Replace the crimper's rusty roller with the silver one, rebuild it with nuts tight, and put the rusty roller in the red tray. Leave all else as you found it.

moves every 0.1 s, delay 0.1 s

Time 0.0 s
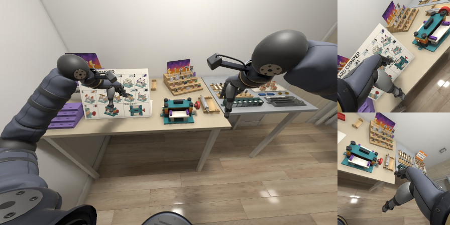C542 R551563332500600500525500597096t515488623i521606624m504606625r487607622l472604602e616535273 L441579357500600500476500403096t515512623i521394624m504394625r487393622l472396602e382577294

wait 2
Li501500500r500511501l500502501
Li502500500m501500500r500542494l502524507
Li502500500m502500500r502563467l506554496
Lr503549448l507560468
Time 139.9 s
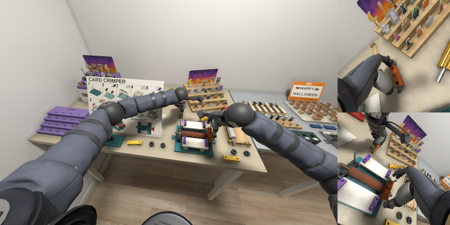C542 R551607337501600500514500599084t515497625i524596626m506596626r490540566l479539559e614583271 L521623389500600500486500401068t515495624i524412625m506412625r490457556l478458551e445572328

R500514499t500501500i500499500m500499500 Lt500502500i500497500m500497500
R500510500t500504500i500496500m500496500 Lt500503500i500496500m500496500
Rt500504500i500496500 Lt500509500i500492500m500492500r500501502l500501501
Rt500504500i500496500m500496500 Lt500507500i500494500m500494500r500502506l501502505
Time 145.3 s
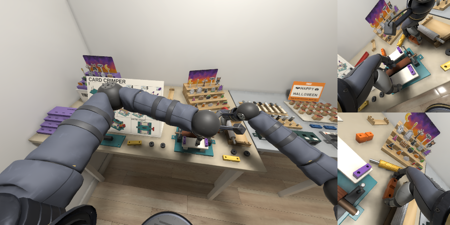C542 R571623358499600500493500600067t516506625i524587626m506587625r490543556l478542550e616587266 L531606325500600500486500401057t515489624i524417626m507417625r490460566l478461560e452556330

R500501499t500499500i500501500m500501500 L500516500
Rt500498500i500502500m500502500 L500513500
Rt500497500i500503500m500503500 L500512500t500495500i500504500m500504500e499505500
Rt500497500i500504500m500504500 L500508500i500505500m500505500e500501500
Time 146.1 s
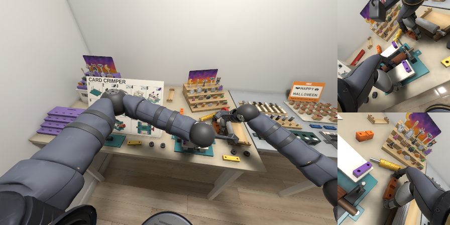C542 R571623358499600500493500600086t515496624i524596626m506597625r490542559l478541554e616587266 L531615325500600500487500401047t515484625i524422626m507422625r490460566l478461560e452560330

Ri500501500r500500503l500500502 Lt501482497i499509499m499508498r500500497l501500497
Rr500500502l500500502 Lt502477495i499512498m499511497
L500499500t501479495r500500497l501500497
Rr500500502l500500502 L500496500t502478495i499514498m500513497r500500497l501500497
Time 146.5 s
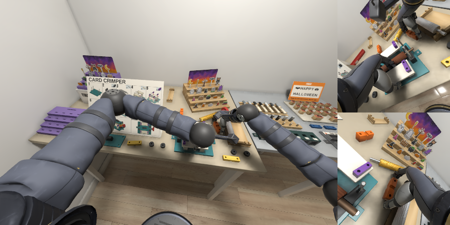C542 R571623358499600500493500600086t515496624i524597626m506597625r490541564l478540557e616587266 L531615325500600500487500401045t515482624i524422625m506422625r490460563l479461557e452560330

Rr500500502 L500492500r500500497
Rl501500502 L500487500r500500497l500500498
R500498499r500499501 L500482500
R500490499 L500478499t502477495r500499497l500499498
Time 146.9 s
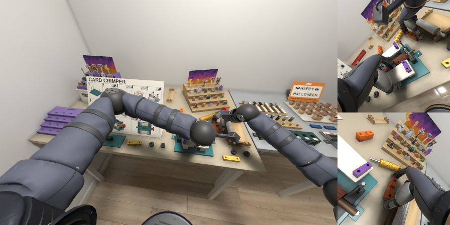C542 R571623358499600500493500600086t515496624i524597626m506597625r490541566l479540559e616587266 L531611325500600500487500401044t515483624i524423626m507423625r491460560l479461554e452558330

R500481500 L500475498
R500471500e501495502 L499472497e500478500
R500464500e501485507 L499468496i499512498r499499499l500499499e499466497
R499460500 L498466496e497466498
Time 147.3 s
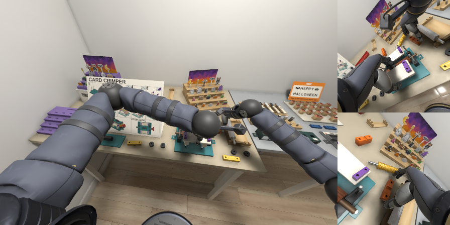C542 R571614358499600500493500600086t515496624i524597626m506597625r490540566l479540559e616583268 L531600324500600500487500401044t515483624i524423626m507423625r491459557l479460552e452548330

R497460498t500504500i500497500m500496500 L495468497500502500500e492471497
R486466492504502500500t500512500i500489500m500488500 L481477500500510500500r500499499l500499499e470482498
R474474486508504499500t500512500i500489500 L465487504500518500500e443494498
R461485479512506499500t500511500i500490500m500488500 L449494508500525500500e422505491
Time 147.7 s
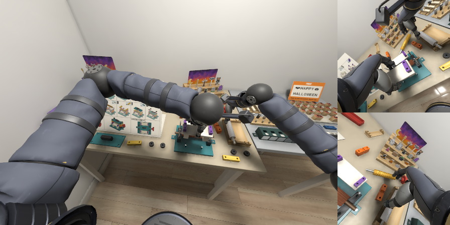C542 R567598356499600505495495600071t515504625i524590626m506589626r490540566l479540559e616577271 L525588324500600500476500403044t515483624i524423626m507423625r490458556l478459551e439540329

R452495475515507499500t500511500i500489500m500488500 L441498509500529500500e408512480
R450501472516508499500t500510500i500489500m500488500 L439500509499531500500
R451501473515508499500t500509500i500490500m500494500 L439500509500531500500
R457501476513507499500t500502500m500496500 L441499509500530500500
